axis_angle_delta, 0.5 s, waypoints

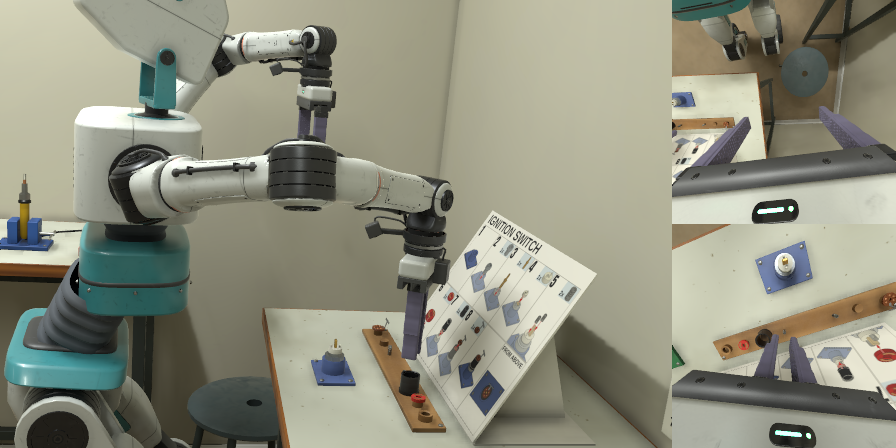R 485 -313 67, 0 0 -100, 54 84 0, 21. L 403 180 296, 0 0 -100, 0 100 0, 128. Base. Camera 14 -1449 540, 27 94 -22, 96 -25 8

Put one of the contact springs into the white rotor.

right position: 0.1 0.0 -0.8; rotation: -0.40 -0.85 0.34 0.6
left position: 0.0 0.0 0.0
base: 0.0 0.0 0.0
